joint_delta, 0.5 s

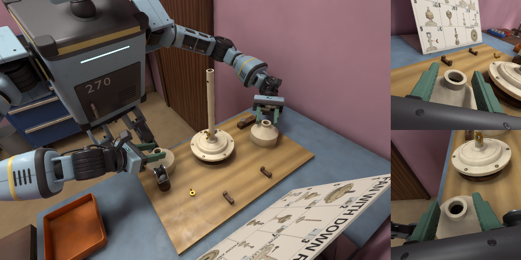R joints 90 51 -88 116 -66 30 -53, 421 -42 103, 0 88 -47, 100 0 0, 50. L joints 70 58 -60 70 -14 52 -105, 602 324 99, 48 -87 -13, -87 -49 0, 51. Torso joints 421. Base. Camera 854 -230 575, -58 48 -66, 69 72 -7

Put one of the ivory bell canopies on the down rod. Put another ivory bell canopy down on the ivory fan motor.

R496497503496502505493460 L500498500499499498499460 B500500500
